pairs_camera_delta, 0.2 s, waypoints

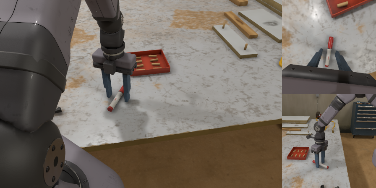R -80 5 793, 1 75 66, 94 22 -26, 56. Camera 1342, -1 -75 -66

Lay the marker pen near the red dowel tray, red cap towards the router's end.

position x=+0 y=+0 z=+0 grip=-40
